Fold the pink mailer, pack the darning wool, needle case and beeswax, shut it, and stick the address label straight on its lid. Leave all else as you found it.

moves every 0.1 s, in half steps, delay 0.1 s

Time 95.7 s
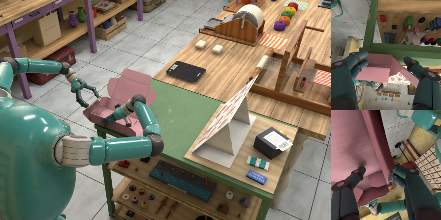C539 R433791579426567509457464417040t500444647i512500640m488504644e493753501 L412795628563561451557506582081t500549645i512452646m488452647e319731615

L548520483491518507500
L542512489498524499500
L535506491503530491500
L526502492505532485500
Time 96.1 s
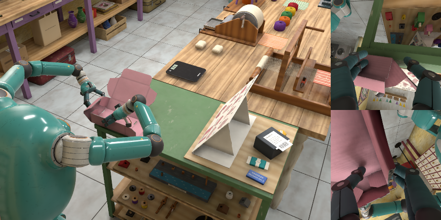C539 R433791579426567509457464417040t500444647i512500640m488504644e493753501 L419798624554560441568510572081t500549645i512452646m488451647e335737615

L518494491508530484500
L505482487508520482500
L493470477508510482500
L486468468503496492500
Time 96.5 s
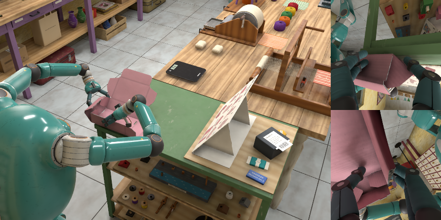C539 R433791579426567509457464417040t500445647i512500640m488504644e493753501 L421795621550557435581496558081t500550645i512452646m488452647e336737615

L487468464497486503500
L494482475496488505500m500500499
L499494489t500496500
Lt500495500
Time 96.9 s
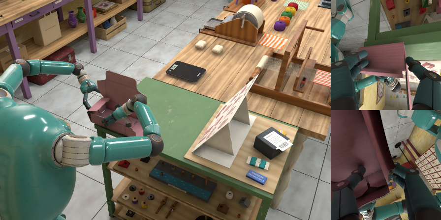C539 R433791579426567509457464417040t500445647i512500640m488504644e493753501 L419790616554557438577496564085t500553645i512452646m488452646e327733615

Lt500494500
Ri500502502m500499500 Lt500493500
Ri500503503
Ri500503503 Lt500492501m500501501
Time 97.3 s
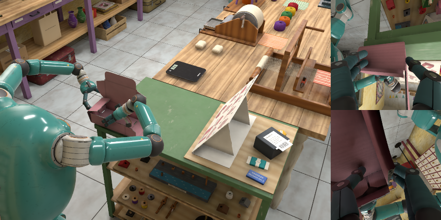C539 R433791579426567509457464417041t500445647i512501641m488505645e493753501 L419790616554557438577497564084t500553645i512452646m488451646e327733615

Ri500502502
Ri500499500m500495497 Lt500492501
Ri500498499m500492496
Lt500492500
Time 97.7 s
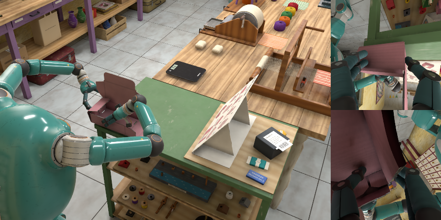C539 R433791579426567509457464417042t500446647i512502643m488507645e493753501 L419790616554557438577497564082t500551646i512452646m488451647e327733616

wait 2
Lm500502500
L501502496
Lt500492500
hold
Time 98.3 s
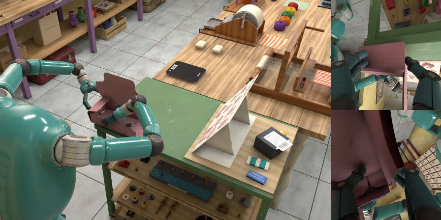C539 R433791579426567510457464417042t500445647i512502643m488507645e493753501 L419790616554557438577496564082t500550646i512452646m488451647e327733615

L501502496497498503500
L505496498490492509500
L507492498481484517500t500491499
L509488499475482523500
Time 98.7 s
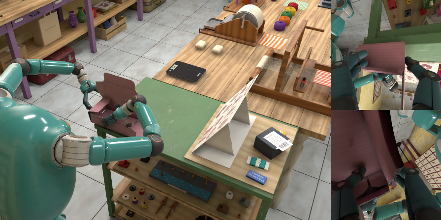C539 R433792579426567510457464417042t500445647i512502643m488507645e493753500 L420789616554557438573506568081t500549646i512452646m488451647e327732616

L509488499474482525500m500503500
L510488497476482526500
L510488497476482526500t500494500
L510490495479480524500t500495500
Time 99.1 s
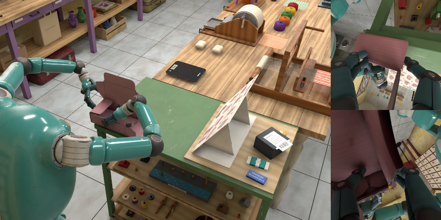C539 R433791579426567510457464417042t500445647i512502643m488506645e493753501 L421786615553555435560530574079t500548645i512452646m488453646e330730616

L512492496485478520500m500500501e499478502
L508496496491484514500m500498500
hold
Lt500495501
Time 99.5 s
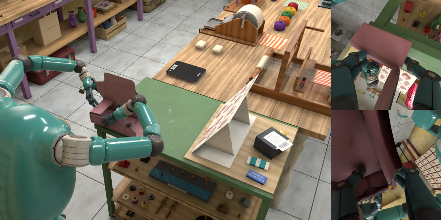C539 R433792579426567510457464417042t500445647i512502643m488506645e493753501 L423784615554556437548541578080t500548645i512451646m488452647e330727616

hold
L503504497500498500500t500496501
L506506494504490499500i500501501
L508508490510480501500
L508512488516478503500i500502501
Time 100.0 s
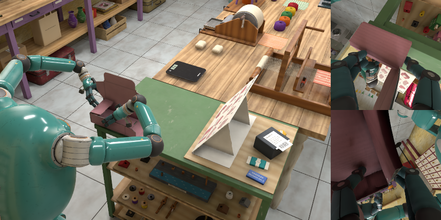C539 R433792579426567510457464417041t500446647i512502643m488506645e493753500 L423784615558557441544538581081t500548646i512450646m488451647e326725616

L512518483518482504500t500497500
L514520484513488505500i500504502
Lt500498499i500506502
Li500507502
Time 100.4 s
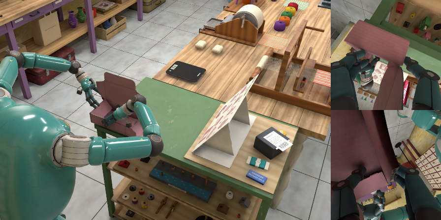C539 R433791579426567510457464417041t500446647i512502643m488506645e493753501 L424784613561563452536532588082t500549646i512447646m488451647e323721616

Lt500498500i500509502
L500514500503498499500
Li500507501
hold
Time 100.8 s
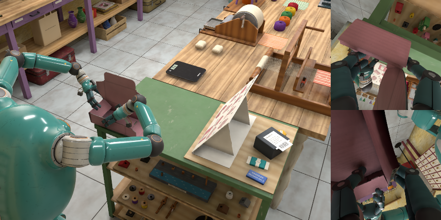C539 R433792579426567509457464417041t500446647i512502643m488506645e493753501 L424785613562563454534531589082t500550645i512450647m488451647e323721616

Li500507500
L502514501504496506500
L505516498511490517500i500508500
L506520496517486523500
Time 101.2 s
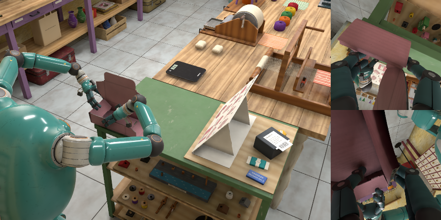C539 R433791579426567509457464417041t500446647i512502643m488506645e493753501 L425785613562566457532530590082t500550646i512451647m488451647e323718616

L504522495520484522500i500507500
L501522498515480518500
L499520504508474513500
L495518507499470515500i500503500
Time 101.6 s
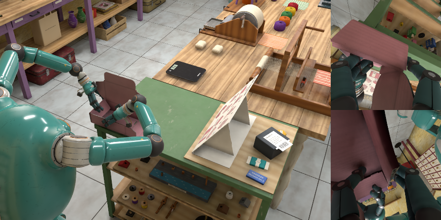C539 R433791579426567509457464417041t500446647i512502643m488506645e493753501 L426787613558577473515522596080t500550646i512454647m488451647e327708615

L494516511494472517500
L494516513489474519500i500502500
L493514514486476521500i500501500
L495510513490482516500t500501500
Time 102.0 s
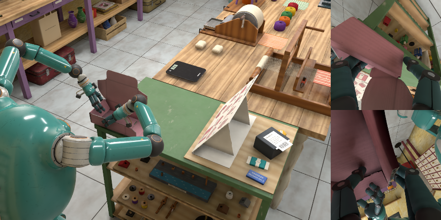C539 R433791579426567509457464417041t500446647i512502643m488506645e493753501 L424790614553582480493528596078t500547646i512453647m488451647e331703614

L499506508495492509500t500502500i500502500
hold
hold
L497506503501490509500t500496500i500502500m500504500
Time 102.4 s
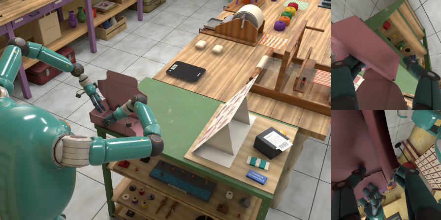C539 R433791579426567509457464417041t500446647i512502643m488506645e493753501 L424791615549585480486531594080t500549646i512451647m488451647e333702614

L493508502500478517500i500501500m500505500
L492506499501472522500t500496500i500501500m500505500
L490504499501470522500m500505500
L492504497503470522500t500498500i500501500m500505500
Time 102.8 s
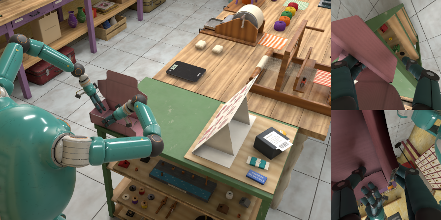C539 R433791579426567509457464417041t500446647i512502643m488506645e493753501 L422791615542590488467528590075t500545646i512450646m488456647e340692610

L492504497504470520500m500505500e550454473
L494502498504470520500t500497500m500505500e547464474
L495502496506468519500t500496500i500501500m500505500e545468473
L497502497507468517500t500496500m500505500
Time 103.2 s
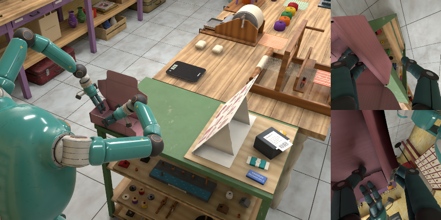C539 R433791579426567509457464417041t500446647i512502643m488506645e493753501 L420791614531595498444519581070t500543646i512450646m488461647e350684604

L499502497507466517500t500495500m500501500e548474470
L499504497507466515500t500495500m500499500e545482473
L501504498509466516500t500495500m500500499e546484471
L501504498510466514500t500495500m500501500
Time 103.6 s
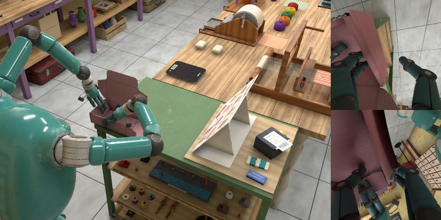C539 R433791579426567509457464417041t500446647i512502643m488506645e493753501 L419791613519598510425508565065t500537646i512451646m488460647e360679598

L503502499511468512500t500495500m500501500
L504504501506480508500t500495499m500501500
L505506504501492503500t500495499m500501500
L505508504t500495500
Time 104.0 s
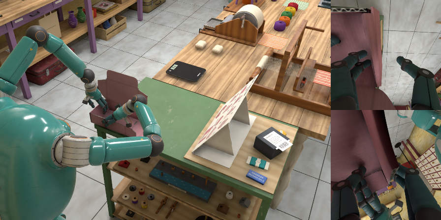C539 R433791579426567509457464417041t500446647i512502643m488506645e493753501 L419791613510598518414500551060t500532645i512451646m488459646e367677592

L505508504t500496500
L504506501t500496500m500501500
L504504501t500495500
L504504501
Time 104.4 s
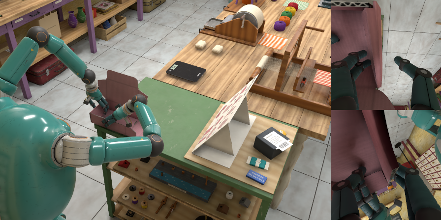C539 R433791579426567509457464417041t500446647i512502643m488506645e493753501 L420792613510598518414500550055t500527645i512451646m488459646e368677592

L504504499t500496500
Lt500496500
Lt500496500
L504502501t500496500
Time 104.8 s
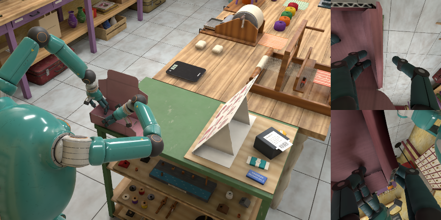C539 R433791579426567509457464417041t500446647i512502643m488506645e493753501 L420792613510598518414500550050t500522645i512451646m488459646e368677592

Lt500496500
Lt500496500
Lt500496500
Lt500496500
